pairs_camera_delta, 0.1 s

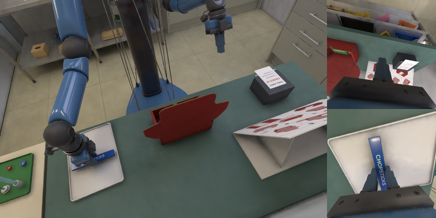R -274 194 698, 10 55 83, -33 -77 55, 25. L 245 -253 768, 25 86 44, 94 -32 11, 0. Base. Camera 1514, -10 -55 -83

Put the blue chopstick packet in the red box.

R: position x=-3 y=-18 z=-25 grip=-4 | L: position x=+0 y=+0 z=+0 grip=+1 | base forward=+0 left=+0 turn_left=+0.0
